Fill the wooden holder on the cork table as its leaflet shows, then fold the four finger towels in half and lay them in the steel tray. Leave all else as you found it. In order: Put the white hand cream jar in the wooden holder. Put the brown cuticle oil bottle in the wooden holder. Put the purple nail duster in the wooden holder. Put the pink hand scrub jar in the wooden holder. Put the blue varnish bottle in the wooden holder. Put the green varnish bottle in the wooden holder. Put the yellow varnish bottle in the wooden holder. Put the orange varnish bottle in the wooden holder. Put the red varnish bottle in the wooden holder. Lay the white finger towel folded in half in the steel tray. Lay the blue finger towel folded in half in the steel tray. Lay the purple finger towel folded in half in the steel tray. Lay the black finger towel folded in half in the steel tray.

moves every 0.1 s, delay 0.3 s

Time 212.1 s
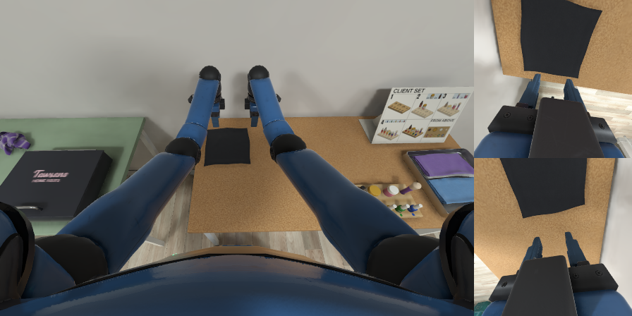C558 R520658402500600500498500600048e537606324 L475658401500600500502500400049e461609322 E500558

R500522500e500521500 L500522500e500520500
R500526500e500521500 L500526500e500521500
R500523500e500520500 L500523500e500520500
R500519500e500520500 L500520500e500520500
R500518500e500521500 L500519500e500520500
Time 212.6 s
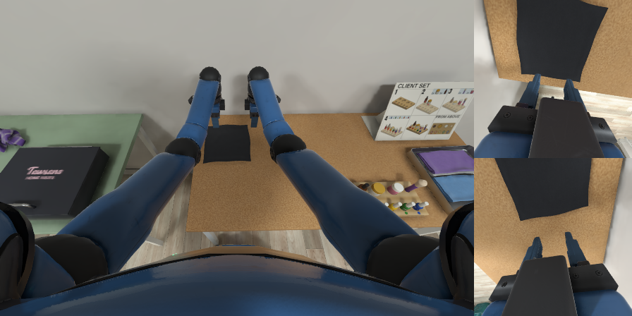C558 R520660402500600500498500600048e537606324 L475659401500600500502500400049e461609322 E500558

R500519499e500521500 L500519499e500521500
R500520499e500520500 L500519500e500520500
R500519500e500519500 L500518500e500520500
R500519500e500520500 L500520500e500520500
R500519500e500520500 L500520499e500520500
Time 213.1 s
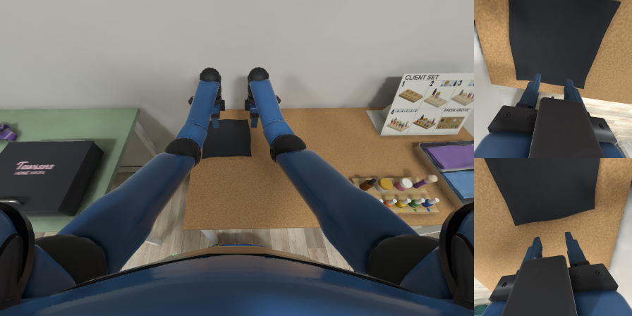C558 R520660402500600500498500600048e537605324 L475660401500600500502500400049e461608322 E500558

R500519500e500520500 L500519499e500520500
R500519500e500520500 L500518500e500520500
R500519499e500521500 L500519500e500520500
R500517500e500520500 L500517500e500520500
R500512500e500517501 L500512500e500518501
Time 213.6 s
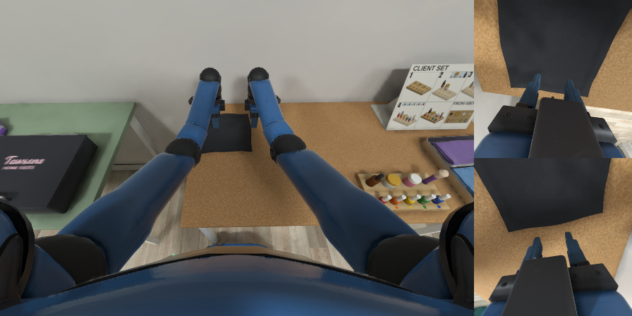C558 R520660402500600500498500600048e537605324 L475659401500600500502500400049e461608322 E500558

R500505500 L500505500
hold
hold
hold
hold
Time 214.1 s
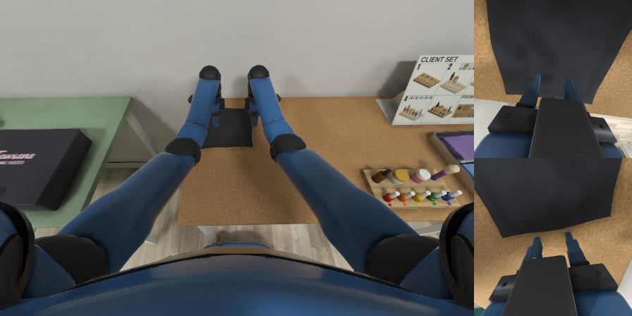C558 R520658402500600500498500600048e537606324 L475658401500600500502500400049e461609322 E500558

R497501500 L498501499
R494502499 L495502499
R491504499500499500500 L490504499500499500500
R488505500 L487505499
R485505501500499500500 L485506498500499500500
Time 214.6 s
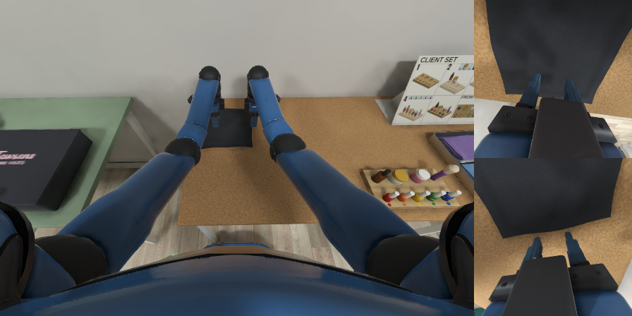C558 R518658402500600500498500600048e536606324 L474658400500600500502500400049e460609322 E500558

R483507500500498500500 L484507498500498500500
R483507500 L484508498500498500500
R485507500501499500500 L485508499
R489508500 L489509499500499500500
R493509500 L495508499
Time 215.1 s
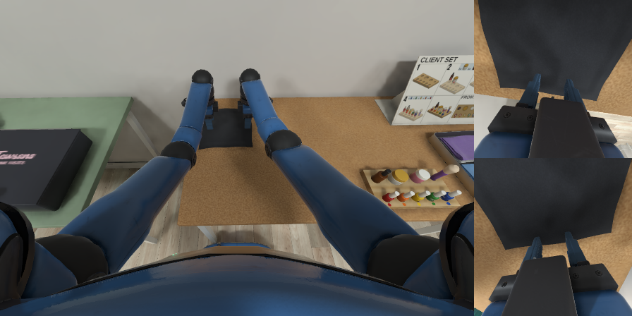C558 R511661402500600499495501600048e533603325 L467661400500600500505500400049e457612321 E500558

R498507500 L498507500
R500505500 L499505500
hold
hold
hold
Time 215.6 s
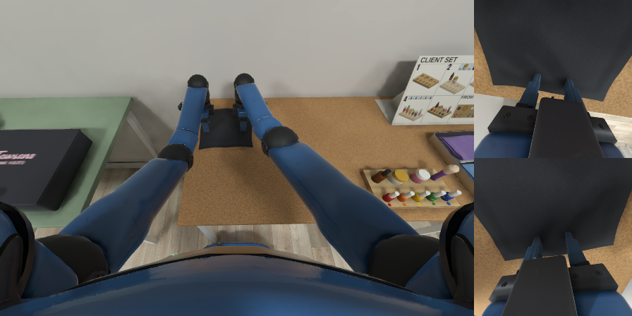C558 R507666402500600500495500600048e530600326 L463666400500600500506500400049e455614320 E500558

L500501500
R500501500 L501503500
R500502500 L501504500
R500501500 L500505500
R500501500 L500507500
R500502500
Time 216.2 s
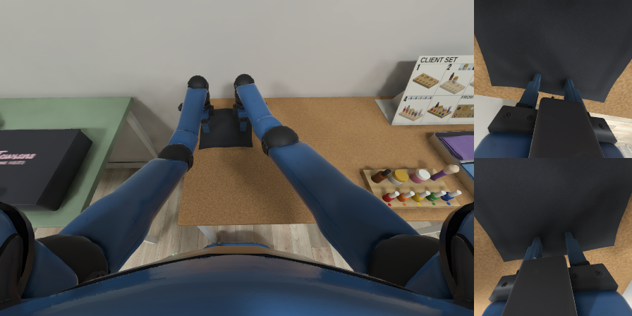C558 R507666402500600500495500600048e530599326 L463667400500600500506500400049e455614320 E500558

R500503501
R500503501
R500502501499499500492 L500506499500500500490
R500503501 L500506500500500500490
R500503501500500500500 L501506500499500500490
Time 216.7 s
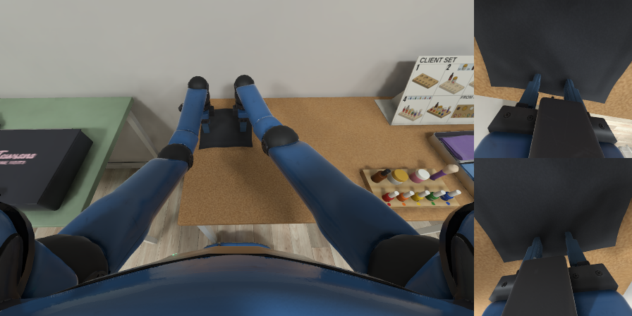C558 R507667402500600501495500600048e530599327 L463667400500600500506500400049e455614321 E500558

R500503501500500500504
hold
hold
R500503500500500500490 L500506499500500500491
hold
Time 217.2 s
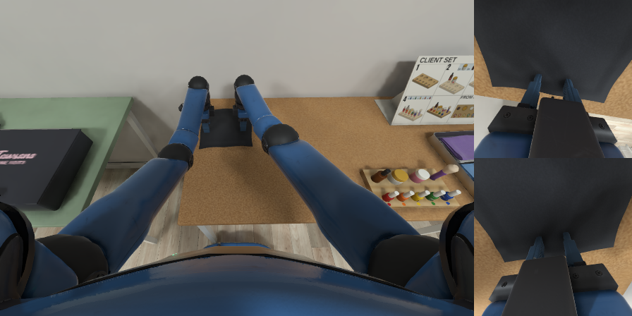C558 R507667403500600500494500600041e530598327 L463667400500600500506500400040e455613321 E500558

hold
hold
L500507500
L500507500499500500496
R501503501500500500492 L500506500499500500490
